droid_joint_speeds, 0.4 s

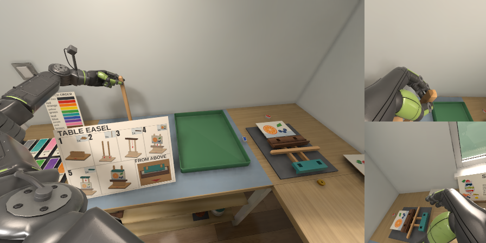R joints 68 90 -23 142 -107 83 -52, 391 -299 463, 67 51 -54, 57 -82 -5, 96, tips 15 -12 123, 21 106 124, 4 106 125, -13 107 122, -28 104 102. L joints 51 86 -46 58 139 -52 20, 510 605 324, 50 -76 -41, -78 -60 17, 10, tips 14 -34 125, 23 -59 125, 5 -59 125, -11 -43 55, -22 -42 50. Torso joints 450. Base. Head 29 41. Camera 95 42 627, 66 36 -66, 48 -88 0

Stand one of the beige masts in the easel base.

[0.00, 0.00, 0.00, 0.00, 0.00, 0.00, 0.00, 0.00, 0.000, 0.000, 0.000, 0.000, 0.000, 0.000, 0.000, 0.000, 0.000, 0.000, 0.000, 0.000, 0.000, 0.000, 0.000, -0.09, 0.02, -0.03, 0.02, 0.13, 0.07, -0.10, 1.00, 0.000, 0.000, 0.000, 0.000, 0.000, 0.000, 0.000, 0.000, 0.000, 0.000, 0.000, 0.000, 0.000, 0.000, 0.000, 0.000, 0.000, 0.000, 0.000, 0.00, 0.00]
